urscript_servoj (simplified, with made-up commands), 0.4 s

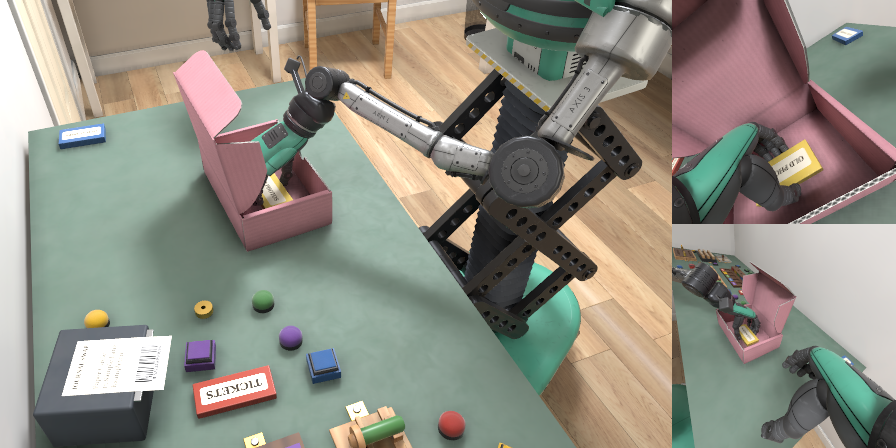R joints 45 79 -44 101 114 -60 -20, 453 -296 966, -22 30 -93, 80 60 0, 84, tips 15 -3 124, 21 96 126, 4 96 125, -13 97 122, -28 97 106. L joints 42 17 -58 95 9 -77 66, 515 -17 818, 1 -12 -99, -100 -8 0, 47, tips 16 -15 124, 21 -77 125, 4 -77 124, -13 -77 122, -27 -75 109. Torso joints 276. Base. Camera 698 795 1482, -27 -69 -68, -93 36 0
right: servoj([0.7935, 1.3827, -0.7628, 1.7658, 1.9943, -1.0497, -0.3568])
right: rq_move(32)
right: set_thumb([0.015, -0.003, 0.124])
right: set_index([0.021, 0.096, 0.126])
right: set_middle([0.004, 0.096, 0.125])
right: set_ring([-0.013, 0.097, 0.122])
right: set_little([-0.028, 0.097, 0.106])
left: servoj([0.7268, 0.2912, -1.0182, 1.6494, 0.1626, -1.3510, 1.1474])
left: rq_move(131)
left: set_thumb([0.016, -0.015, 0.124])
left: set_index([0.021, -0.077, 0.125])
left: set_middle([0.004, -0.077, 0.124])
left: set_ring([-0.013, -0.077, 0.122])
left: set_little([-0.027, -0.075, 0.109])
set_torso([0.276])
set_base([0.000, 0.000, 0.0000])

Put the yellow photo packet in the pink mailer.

right: rq_move(33)
right: set_ring([-0.012, 0.097, 0.122])
right: set_little([-0.027, 0.097, 0.106])
left: servoj([0.7303, 0.2913, -1.0115, 1.6533, 0.1764, -1.3630, 1.1415])
left: rq_move(120)
left: set_thumb([0.016, -0.013, 0.124])
left: set_index([0.021, -0.080, 0.126])
left: set_middle([0.004, -0.080, 0.125])
left: set_ring([-0.013, -0.080, 0.122])
left: set_little([-0.027, -0.077, 0.109])
set_base([0.000, 0.000, 0.0001])
